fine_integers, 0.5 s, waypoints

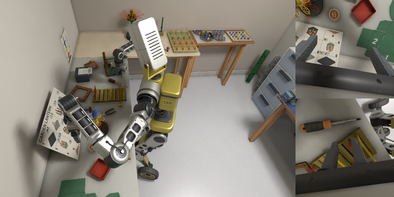R 346 -248 935, 0 0 -100, -99 12 0, 28. L 335 396 1139, 0 0 -100, -33 94 0, 110. Base. Camera -47 785 1925, 9 -65 -76, -98 -20 5
34630,-24805,93494,20851,-23436,22,2761,33507,39552,113916,-5297,30930,-46,11000,0,0,0

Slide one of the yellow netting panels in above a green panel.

30562,-18111,91493,25223,-18663,-56,2761,33487,39578,113936,-5297,30926,-52,11000,-9,-3,-4
